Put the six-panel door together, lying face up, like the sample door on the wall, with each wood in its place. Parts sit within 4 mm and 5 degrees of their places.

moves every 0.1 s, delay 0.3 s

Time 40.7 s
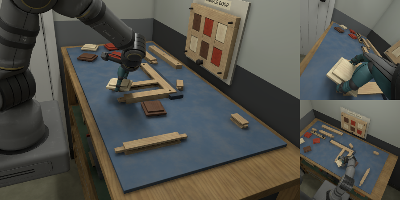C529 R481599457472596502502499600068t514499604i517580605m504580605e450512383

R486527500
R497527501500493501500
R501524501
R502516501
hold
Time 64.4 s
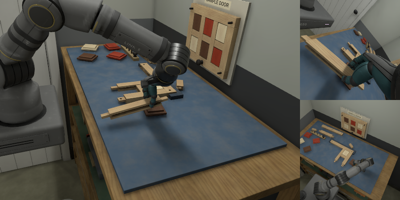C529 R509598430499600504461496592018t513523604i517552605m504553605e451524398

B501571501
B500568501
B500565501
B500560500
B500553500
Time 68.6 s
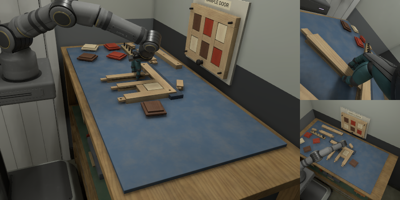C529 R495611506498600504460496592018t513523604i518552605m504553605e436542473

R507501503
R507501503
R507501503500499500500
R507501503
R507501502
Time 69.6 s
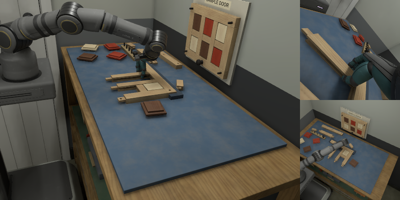C529 R500611508498600504458495591018t514523604i518552605m504553605e440548476

hold
R501501500
hold
hold
hold
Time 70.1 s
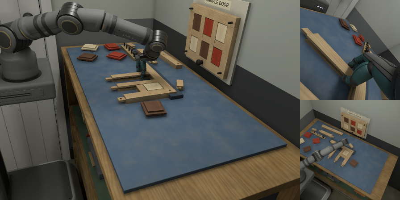C529 R500611508498600504458495591018t514523604i518552605m504553605e440548476

R501501500t499512497i499495499m500493497
R500501499t499505499i500498500m500497499
Rt500499500i500501500m500501500
Rm500501500
Rt500498500i500501500m500502500
R499499500t500498500i500502500m500503500
R499488500500501500500t500495500i500506500m500507500
R499477503500503500500t499488500i500514500m500512500
R502473517500514500500t499485500i500516500m500515500
R504478534500527500500t499489500m500511500
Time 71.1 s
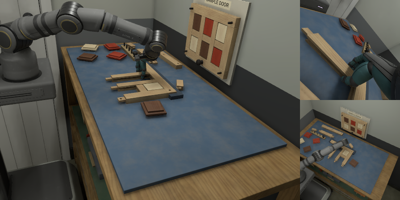C529 R500611508498600504459496591023t514520604i518555605m504556605e439548476

R506488548500538500500t500495500
R507494554500544500500
R507498557500547500500
R507500558500547500500t500501500
R508500558500548499500
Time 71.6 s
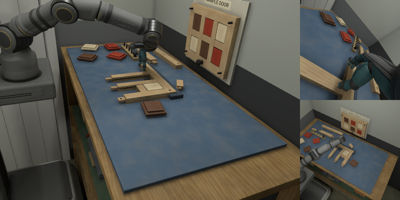C529 R502603518499600504486496599053t513506604i518572605m504571605e435539477

R508501558500548499500
R508501557500548499500
R507501556500546499500
R507499553500542499500
R507498547501537499500
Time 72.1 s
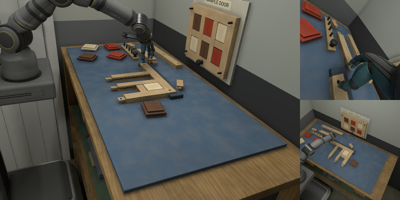C529 R505603539501600503543497590053t513507604i518572605m504572605e429528487

R506499536501529498500
R504502525500520498500
R502502515500511498500
hold
R501500502
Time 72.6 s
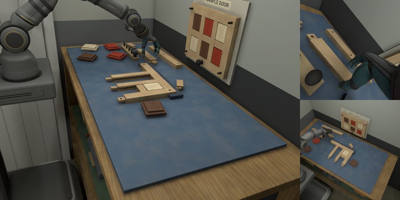C529 R509604559502600502586497551053t513507604i518572605m504572605e422526510

hold
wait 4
R500500498
hold
hold
hold
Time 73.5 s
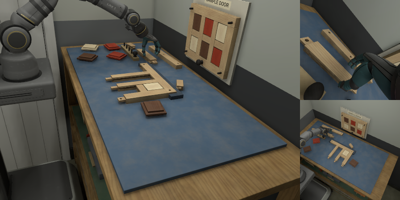C529 R509605562504600502589496545053t513507604i518572605m504572605e420528516

R500499500
hold
R500503500t500506500i499495500m500495500
R500511501500501501500
R500518502i500495500m500495500
R500519502t500504500i500495500m500495500
R500514501t500504500i500495500m500495500
R500508500i500495500m500495500
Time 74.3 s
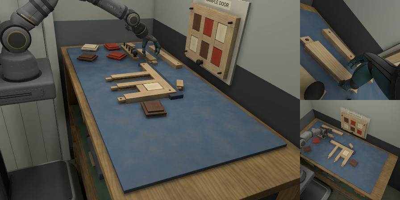C529 R509606562503600502589496545046t513511604i518569605m504568605e421528516

Rt499504500i500495500m500495500
Rt499504500i500495500m500495500
Rt500499500i500495500m500495500
Rt500502500i500498500m500499500
Rt501509499i500495499m500498499
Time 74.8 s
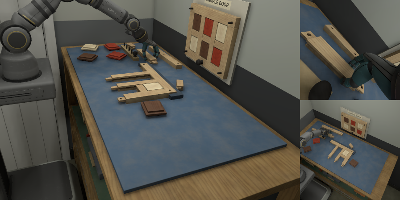C529 R509611562503600502590497544034t513516604i518562605m504561605e422531517

Rt501516497i500493498m500497499
Rt501518496i500491497m500495498
Rt501518496i500489497m500493498
R501498499t501517496
R501487499
R501474499
R500461499500499500500
R498455497500496500500
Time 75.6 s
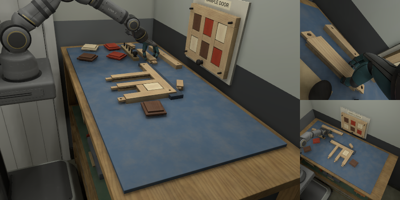C529 R509611562502600501590497544029t513518604i518559605m503559605e422531517

R491460486500486501500
R483469475500473501500
R476481464500462500500
R472489460501455500500
R470494458501452500500
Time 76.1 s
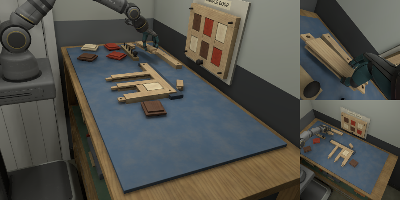C529 R508597560502600501586498551029t513518604i518559605m503559605e419525514

R470496458502451500500
R469497457502451500500
R469498457502451500500e505503472
R469499456501451500500
R470501457501452501500
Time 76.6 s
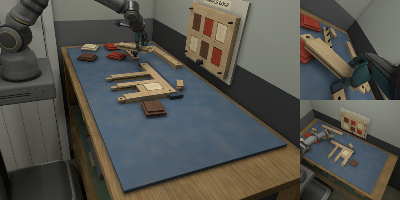C529 R496593545501600502541498591029t513518604i518559605m503559605e420520492

R472507460501455501500
R476516465500461501500
R483526476500473501500
R490533486500484501500
R495536494
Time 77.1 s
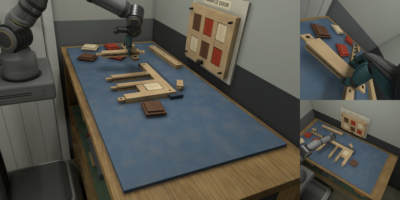C529 R485594530500600503484497599029t513518604i518559605m503559605e422521483

R499535498
R502527501
R505519503
hold
hold
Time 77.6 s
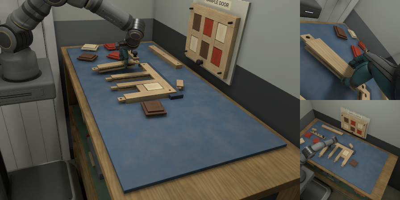C529 R480607524498600503460496592029t513518604i518559605m503559605e426526480

R502501500
R501500500
hold
hold
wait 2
R501500500499500500500
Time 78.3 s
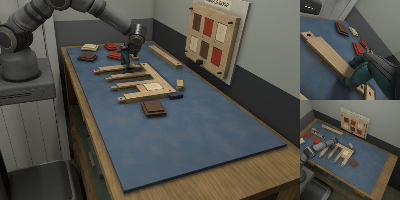C529 R482611525498600503460496592029t513518604i518559605m503559605e429529481

R501501500498500499500
R503501500
R505500501
R506500502
R507499504
R507500504
R507499504
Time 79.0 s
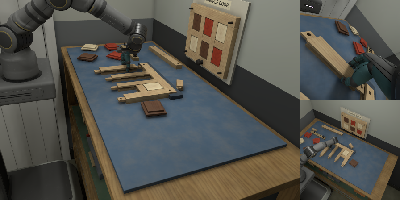C529 R482611525499600502460498592029t513518604i518559605m503559605e429529481

R507500503
R507499503
R507500503
R507499503
R507500503
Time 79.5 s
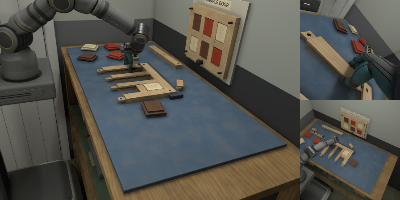C529 R485611527499600501460498592029t513518604i518559605m503559605e431531482

R507500503
R507500503
R506499503
R505500502
hold
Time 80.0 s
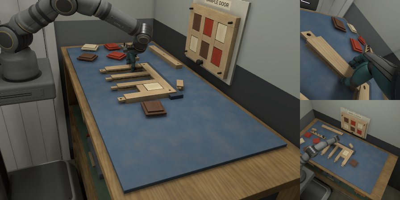C529 R488611528499600501460498592029t513518604i518559605m503559605e433534483

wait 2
R502500500t499513497i498492498m500495498
R501500500t500504500i499497500m500498500
R501500500500500500500t500499500i500501500m500501500
Rt500499500i501501500m500501500
Rt500498500i501502500m500502500
R500498500t500498500i500502500m500502500
